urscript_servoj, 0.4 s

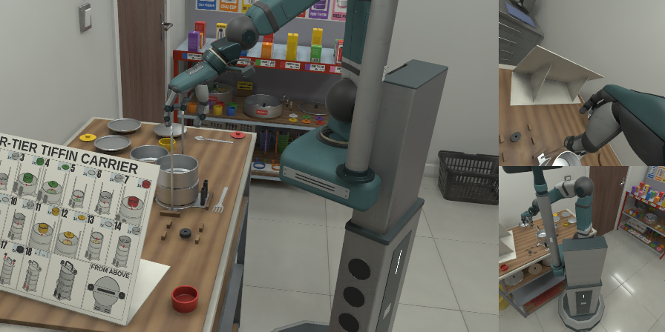R joints -59 -8 131 13 0, 279 391 1176, 7 11 -99, 51 85 13, 34, tips 16 13 124, 16 80 126, 6 44 71. Torso joints 701. Base. Camera -460 1215 1620, 50 -74 -45, -81 -58 6
servoj([-1.0262, -0.1451, 2.2818, 0.2247, -0.0020])
rq_move(165)
set_thumb([0.016, 0.013, 0.124])
set_index([0.016, 0.080, 0.126])
set_middle([0.006, 0.044, 0.071])
set_torso([0.701])
set_base([0.000, 0.000, 0.0000])

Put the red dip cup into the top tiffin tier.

servoj([-1.2381, -0.0982, 2.1067, 0.3599, -0.0058])
rq_move(136)
set_thumb([0.015, 0.006, 0.125])
set_index([0.014, 0.089, 0.126])
set_middle([0.006, 0.044, 0.074])
set_base([0.000, 0.000, -0.0004])
